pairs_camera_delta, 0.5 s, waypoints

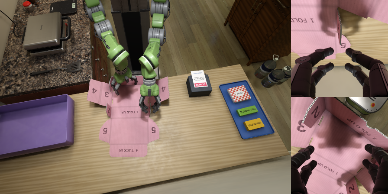R -117 -63 925, 1 47 88, 82 -51 26, 104, tips 18 -59 147, 18 60 147, -18 60 147, -18 -60 147. L 24 62 842, 4 86 50, 100 -2 -4, 23, tips 18 20 147, 18 -20 147, -18 -20 147, -18 20 147. Base. Camera 897, -4 -43 -90

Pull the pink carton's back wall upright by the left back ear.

R: position x=+5 y=+33 z=+55 rotation rx=+2.7 ry=+16.3 rz=+30.8 grip=+1 thumb thumb_x=+0 thumb_y=+0 thumb_z=+0 index index_x=+0 index_y=+0 index_z=+0 middle middle_x=+0 middle_y=+1 middle_z=+0 ring ring_x=+0 ring_y=-1 ring_z=+0 | L: position x=+0 y=+0 z=+0 grip=+1 thumb thumb_x=+0 thumb_y=+0 thumb_z=+0 index index_x=+0 index_y=-1 index_z=+0 middle middle_x=+0 middle_y=+0 middle_z=+0 ring ring_x=+0 ring_y=+0 ring_z=+0 | base forward=+0 left=+0 turn_left=+0.0
